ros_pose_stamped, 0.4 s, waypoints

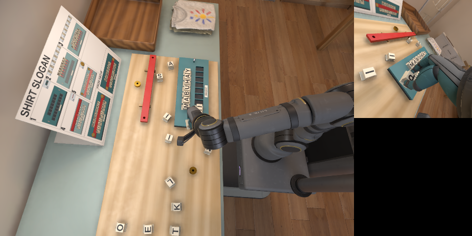R 426 -19 110, 0 1 -100, 22 -98 -1, 11, tips 13 23 104, 13 55 105, 6 37 54. Base. Camera 500 223 739, -4 -38 -93, -100 -7 7
pose: {position: {x: 0.4261, y: -0.0195, z: 0.1104}, orientation: {x: -0.994, y: -0.112, z: -0.001, w: 0.005}}
gripper: {position: 0.0108}
thumb: {thumb_x: 0.0131, thumb_y: 0.0229, thumb_z: 0.1043}
index: {index_x: 0.0132, index_y: 0.0555, index_z: 0.1054}
middle: {middle_x: 0.0057, middle_y: 0.0371, middle_z: 0.0544}
base: {forward: 0.0000, left: 0.0000, turn_left: 0.000}

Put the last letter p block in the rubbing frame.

pose: {position: {x: 0.4044, y: -0.1045, z: 0.1092}, orientation: {x: -0.954, y: 0.300, z: 0.001, w: 0.000}}
gripper: {position: 0.0000}
thumb: {thumb_x: 0.0130, thumb_y: 0.0290, thumb_z: 0.1028}
index: {index_x: 0.0137, index_y: 0.0500, index_z: 0.1037}
middle: {middle_x: 0.0056, middle_y: 0.0371, middle_z: 0.0543}
base: {forward: 0.0000, left: 0.0001, turn_left: 0.000}
